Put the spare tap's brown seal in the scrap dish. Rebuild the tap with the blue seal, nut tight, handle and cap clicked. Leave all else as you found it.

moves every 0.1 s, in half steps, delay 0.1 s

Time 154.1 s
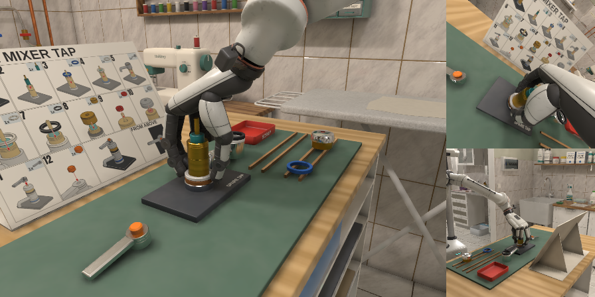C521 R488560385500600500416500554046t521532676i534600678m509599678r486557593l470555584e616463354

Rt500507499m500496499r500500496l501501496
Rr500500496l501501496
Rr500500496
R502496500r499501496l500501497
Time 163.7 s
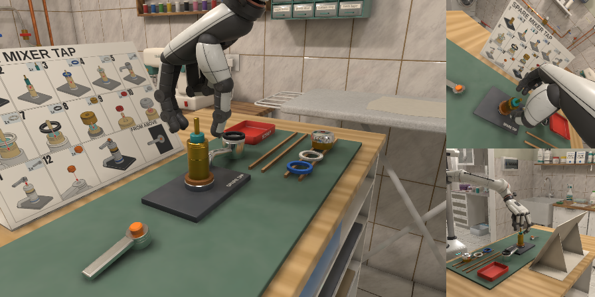C521 R488540385500600500416500554060t521526677i534607678m509607678r486557594l470555584e620462353

R504562500
R504560500
R504554500
R502546500
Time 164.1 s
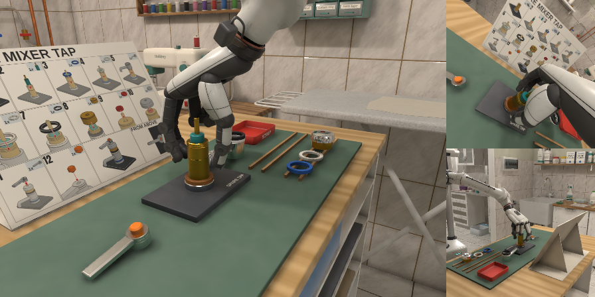C521 R489554385500600500416500554060t521526677i534607678m509607678r486557594l470555584e618463353

R502534500
R502522500
R504510498
hold
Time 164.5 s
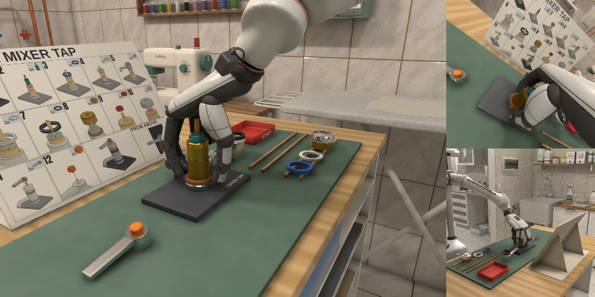C521 R488562385500600500416500554060t521526677i534607678m509607678r486557594l470555584e615463354

R502496500
hold
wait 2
Rt501506500i500494500m500495500
hold
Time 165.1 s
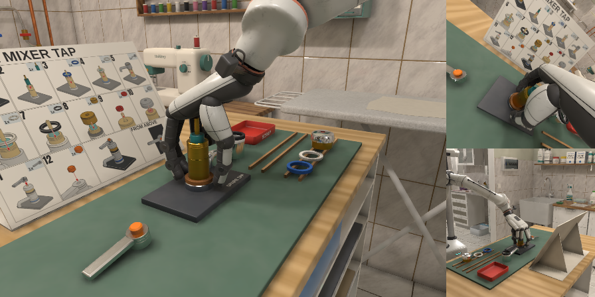C521 R489562385500600500416500554060t521526677i534607678m509607678r486557594l470555584e615463354

Ri500494500m500495500
Rt500504500i500494500m500495500
Rt500504500i500494500m500495500
Rt500499500i499499500m500495500
